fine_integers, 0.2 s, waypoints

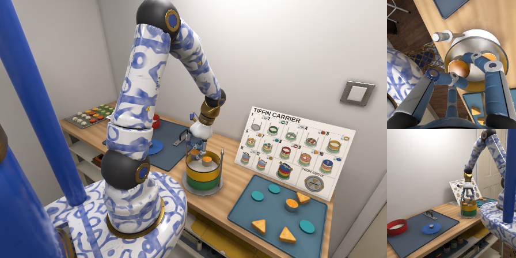R 368 129 165, -25 21 -95, 72 -62 -32, 42, tips 0 23 115, 31 15 148, -25 17 147. Base. Camera -42 -384 648, 55 68 -50, 78 -63 0
36834,12929,16494,-25788,-11864,1989,4170,0,2269,11469,3074,1476,14820,-2455,1683,14728,0,0,0

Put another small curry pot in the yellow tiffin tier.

36792,13027,14969,-25813,-11831,1869,2677,0,2273,11462,2229,1355,14645,-1487,1529,14461,8,-20,0
